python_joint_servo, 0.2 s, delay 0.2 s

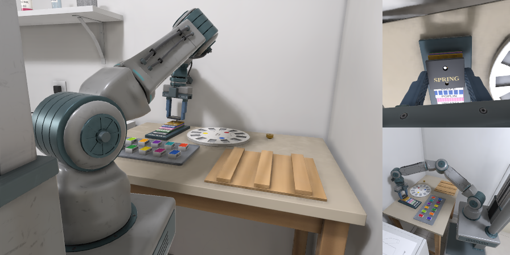R joints 27 59 56 66 -42 78 35, 692 4 59, -4 7 -100, -22 -97 -6, 54. Torso joints 404. Base. Camera -296 -246 255, 96 18 -23, 19 -98 1
arm.servo_j([0.475, 1.026, 0.980, 1.146, -0.733, 1.363, 0.619])
arm.gripper.move(0.054)
torso.move(0.404)
base.move(0.000, 0.000, 0.000)

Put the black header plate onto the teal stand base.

arm.servo_j([0.469, 1.009, 0.950, 1.208, -0.773, 1.295, 0.658])
arm.gripper.move(0.045)
